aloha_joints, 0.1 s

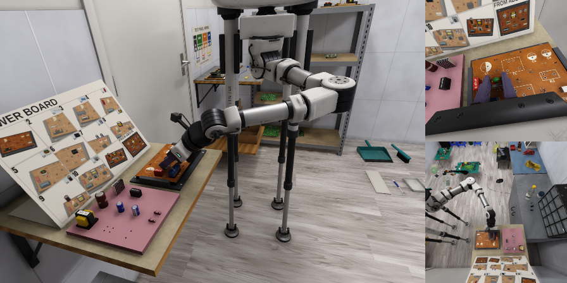R joints -37 85 97 111 68 42 40, 649 -314 31, -13 -75 -65, -99 17 0, 24. Torso joints 636. Base. Camera 1258 -48 437, -87 -16 -47, -15 99 -6
[-0.645, 1.490, 1.693, 1.933, 1.187, 0.741, 0.691, 0.22, 0.636, 0.000, 0.000, 0.000]

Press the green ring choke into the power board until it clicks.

[-0.638, 1.490, 1.709, 1.927, 1.199, 0.736, 0.681, 0.13, 0.635, 0.000, 0.000, 0.000]
